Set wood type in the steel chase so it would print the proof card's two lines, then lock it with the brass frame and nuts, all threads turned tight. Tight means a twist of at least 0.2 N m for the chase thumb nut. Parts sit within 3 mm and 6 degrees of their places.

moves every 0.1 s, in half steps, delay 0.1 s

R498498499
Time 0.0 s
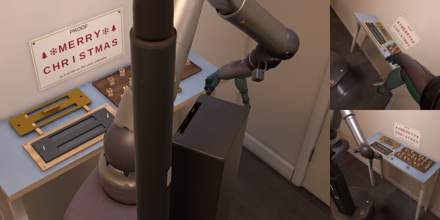C542 R545703488500600500410500543096t515488623i521606624m504606625r487607622l472604602e514593449

B500497500
B499490500
B497479500
R501502503 B495468500
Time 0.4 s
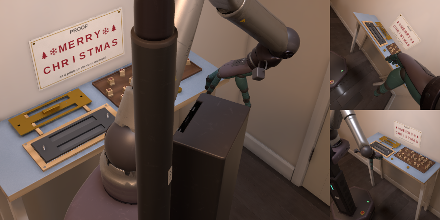C542 R546702490500600500409500543096t515488623i521606624m504606625r487607622l472604602e514593450

B494458500
B493450500
B493443500
B492438499
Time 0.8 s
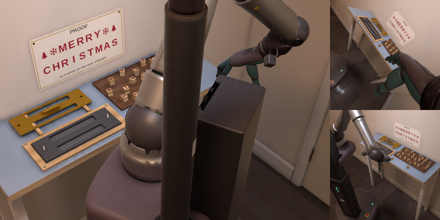C542 R556703506500600500409500543096t515488623i521606624m504606625r487607622l472604602e524593464

B492435499
B491433500
B491433500
B491435500
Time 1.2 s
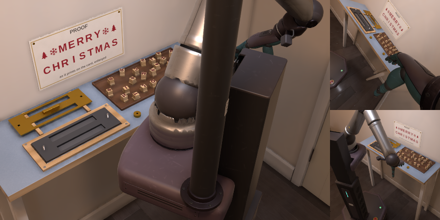C542 R572703530500600500410500543096t515488623i521606624m504606625r487607622l472604602e538593487

B492439500
B493445500
B494451500
B495459500
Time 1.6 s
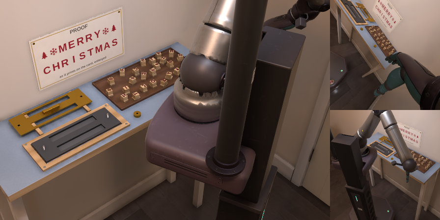C542 R586703551500600500410500543096t515488623i521606624m504606625r487607622l472604602e553593509

B496469500
B497480499
B498490499
hold
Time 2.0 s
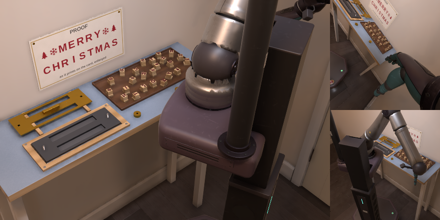C542 R592703561500600500410500543096t515488623i521606624m504606625r487607622l472604602e560593521

hold
hold
hold
hold
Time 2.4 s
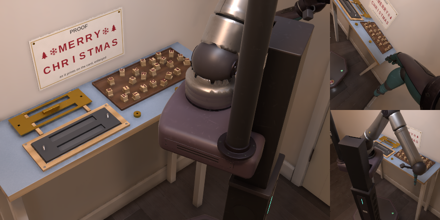C542 R592703561500600500410500543096t515488623i521606624m504606625r487607622l472604602e561593521

R498498499
hold
Re496504495
hold
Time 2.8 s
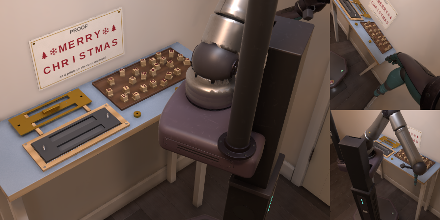C542 R592703561500600500410500543096t515488623i521606624m504606625r487607622l472604602e561593522

Re492512490
Re490514489
R498498499e489518488
Re489518488
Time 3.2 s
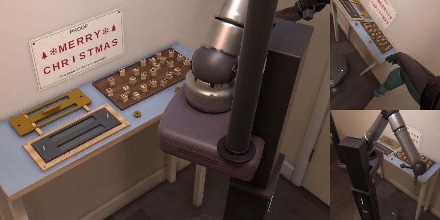C542 R592703561500600500410500543096t515488623i521606624m504606625r487607622l472604602e560595520

Re488520485
Re488524485
Re486528484
Re485530483
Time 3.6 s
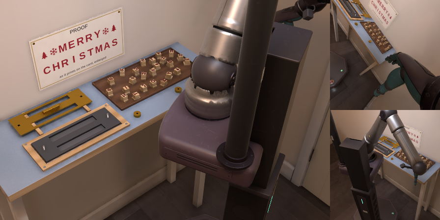C542 R592703561500600500410500543096t515488623i521606624m504606625r487607622l472604602e558599518

Re484534480
Re484536480
Re485538479
Re484538480
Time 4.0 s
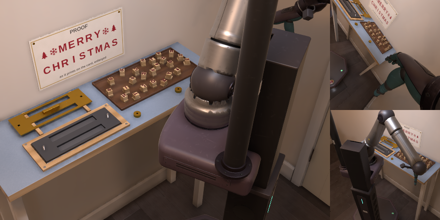C542 R592702561500600500410500543096t515488623i521606624m504606625r487607622l472604602e555604515

Re486540481
Re486540481
R498498499e487540482
Re489540484
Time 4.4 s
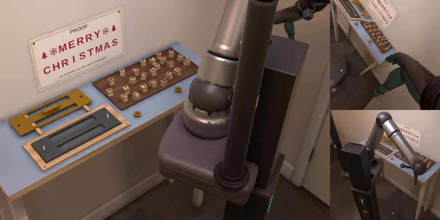C542 R592702561500600500410500543096t515488623i521606624m504606625r487607622l472604602e553611512

Re489540484
Re491542485
Re490544486
Re490544486
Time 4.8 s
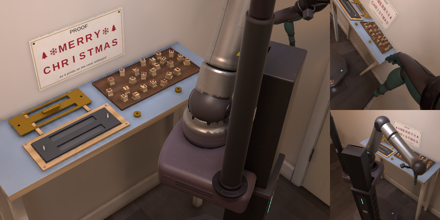C542 R592702561500600500410500543096t515488623i521606624m504606625r487607622l472604602e551618509

Re491544487
Re493544488
Re493544488
Re493546488
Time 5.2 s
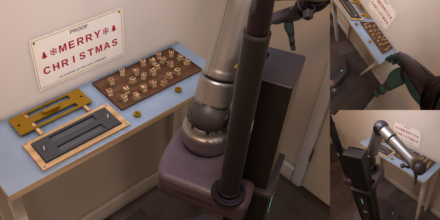C542 R592702561500600500410500543096t515488623i521606624m504606625r487607622l472604602e549625506

Re495548490
Re495548490
Re497546491
R498500499e497540493
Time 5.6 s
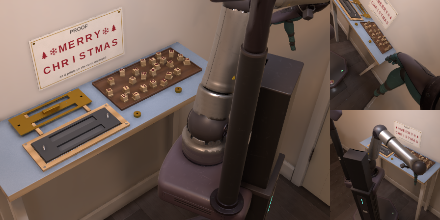C542 R592702561500600500410500543096t515488623i521606624m504606625r487607622l472604602e548634504

Re498534496
Re499528497
Re499522497
R500502500
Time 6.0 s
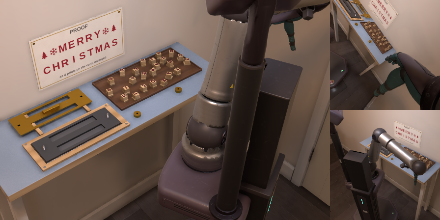C542 R592702561500600500410500543096t515488623i521606624m504606625r487607622l472604602e547640503

Re500514500
hold
hold
hold
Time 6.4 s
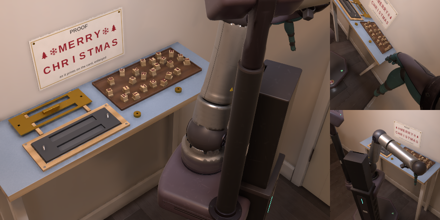C542 R592703561500600500410500543096t515488623i521606624m504606625r487607622l472604602e547642503

R498500499
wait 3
Ri498500500m500487500r500495501
Ri496500500m500461491r500472499l501485506
Ri495500500m501444468r501440477l505454502
Rm502455454r502442452l507437477
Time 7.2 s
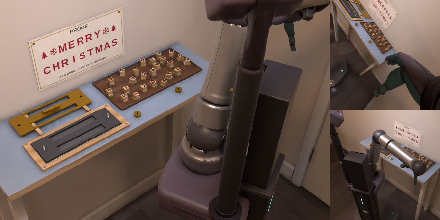C542 R592703561500600500410500543094t515488623i519605624m504588624r487596623l472601604e547643503

Ri498500500m502478461r505468448l506454454
Rm501495480r502494469l504483458
Rr500500490l500500480
Rr500500498l500502495
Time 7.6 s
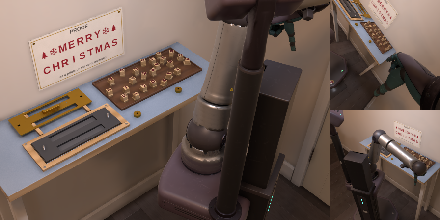C542 R592703561500600500410500543072t515488623i516605624m506544576r490540569l478537566e547643503

R496500500t500509501i500491501r500500498l501501498
R486504503500496500500t500512501i500489501
R467510510500490500500t500514501i500486501r500500499
R435524523500480500500t500512500i500487500
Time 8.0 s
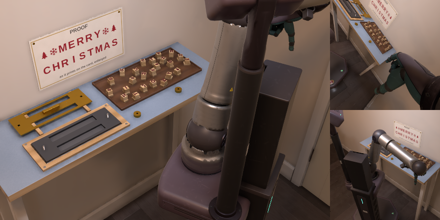C542 R592703561500600500409500542060t515496624i515597625m506544575r490540566l479539560e547642503

R402536534500472500500t500513500i500487500
R374544545500464500500t500513500i500488500
R362548549500460500500t500512500i500488500
R356550550500458500500t500510500i500488500
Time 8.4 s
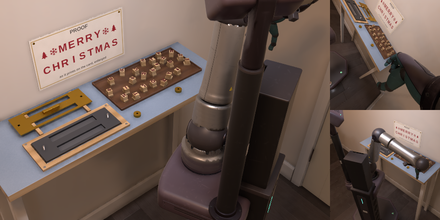C542 R577708566500600500404500529036t515511624i515581625m506544575r490540566l479539560e543642502

R356552550500458500500t500509500i500489500
R356552550500458500500t500509500i500496500
R356552550502458501500t500500499i500498500
R356552550502458501500t501513497i502485496m500500498r500500499l500500498
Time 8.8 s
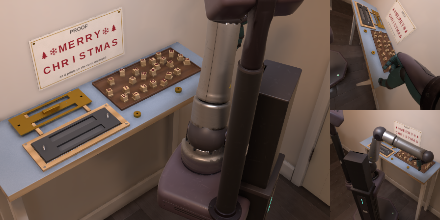C542 R553717575500600499400500504018t515523625i516568625m506544575r490540566l479539560e539642505

R356552550502458501500t500502500i500498500m500500499r499500500l500500499
R358552551500458500500t501514497i501488496m500500498r500500499l500500498
R358552551502458501500t500498501i499503501m500500501r500500501l500500501
R358554551502458501500t500496501i499506501
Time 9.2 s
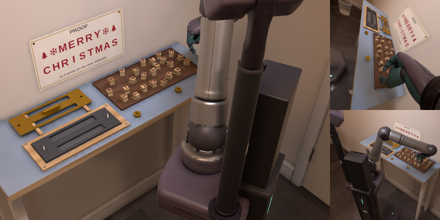C542 R528726584500600499402500478006t516531623i516561624m506544573r490540565l479539559e535645514

R362560549502460501500t499493502
R368566546500462500500
R388566537500468500500
R422550526502476501500
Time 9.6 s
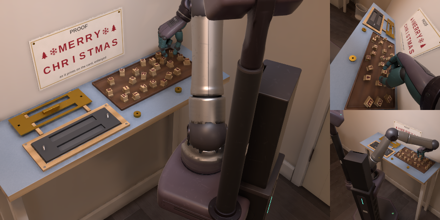C542 R504737593501600499411500455013t515527624i516566625m506544574r490540566l479539560e529653528

R455530514502486501500
R482512505
hold
hold
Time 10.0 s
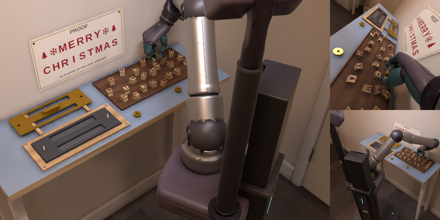C542 R493744597500600500416500445013t515527624i516566625m506544574r490540566l479539560e524660535

hold
hold
hold
R503496495
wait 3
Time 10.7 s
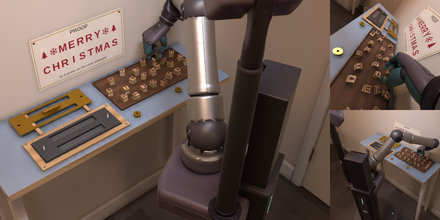C542 R493744597500600500416500445013t515527624i516566625m506544574r490540566l479539560e524659534

hold
R503510495
R507522493502502501500
R507532493
R505532496
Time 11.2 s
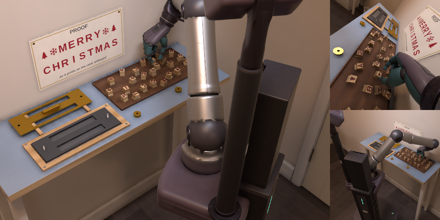C542 R493745596500600500416500446013t515527624i516566625m506544574r490540566l479539560e525659535

R501526498
R501518498t500506500i500497501
hold
R502502497t500505500i500496500
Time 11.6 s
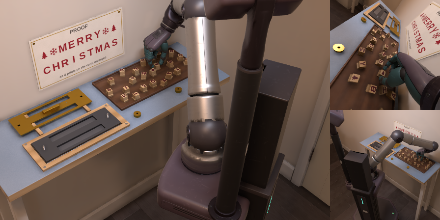C542 R494750596500600500416500446012t515528624i515566625m506544574r490540566l479539560e525660536

Rt500505500i500494500
Rt500501500i500497500
Rt501506498i501493498m500500499r500500499l500500499
Rt501512496i502488496m500500497r500500497l500500497
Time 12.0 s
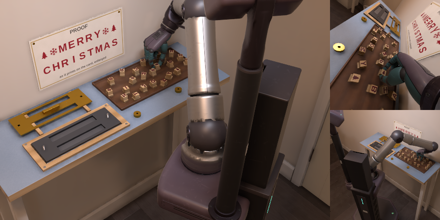C542 R494751596500600500416500446006t515532625i515562626m506544574r490540566l479539560e525660536

Rt501517494i502485494l501500497
Rm500500497r500500497
R499498497i503484495m500500497r500500497l501501498
Rt502516495m500500497r500500497l501500498
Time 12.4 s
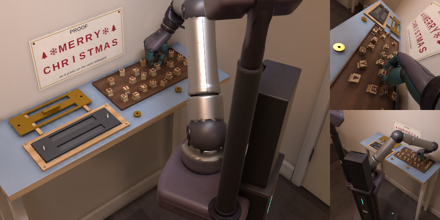C542 R494751596500600500416500446004t515534624i515561625m506544571r490540563l479539557e525661536

Rm500500497r500500497l500500498
Ri502484494m500500497r500500497l500500498
R501492498
R501484498m500500497r500501498l500501498
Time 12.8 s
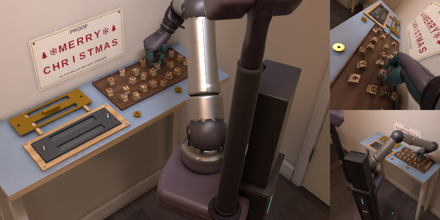C542 R494751596500600500416500446004t515534624i516561626m506544567r490540560l479540554e525660536

R499464497500502500500
R495446490500504500500m500500497r500501498l500501498
R480436468500516500500
R461440439501530498500
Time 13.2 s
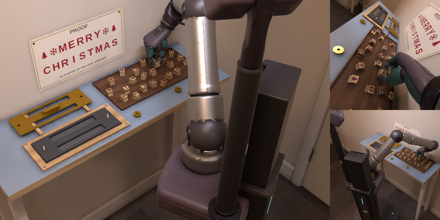C542 R493746596500600500415500447004t515534624i516561626m506544564r490541557l478541552e525659534

R438458408502548497500m500501499r499502499l500501499e483428387
R420476384502560494500
R411490372502568494500
R407496367500572496500
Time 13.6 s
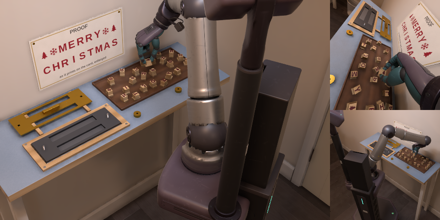C542 R484738583502600501405502469005t515534624i516561626m506545563r490542556l478542551e523648517

R409498368500572496500
R409500368500572496500
R416500379500566496500
R422500388499562494500
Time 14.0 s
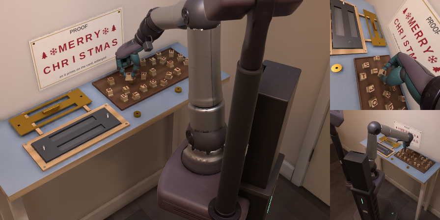C542 R468738560506600499401506511005t515534624i516561626m507545563r490542556l478542551e524639493

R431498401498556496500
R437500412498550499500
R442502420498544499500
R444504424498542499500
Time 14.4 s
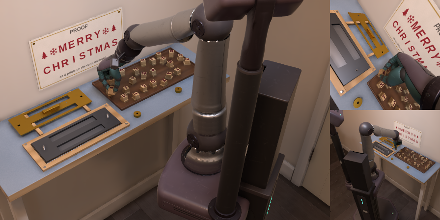C542 R456738542509600496411509544005t515534624i516561626m507545563r490542556l478542551e529637480

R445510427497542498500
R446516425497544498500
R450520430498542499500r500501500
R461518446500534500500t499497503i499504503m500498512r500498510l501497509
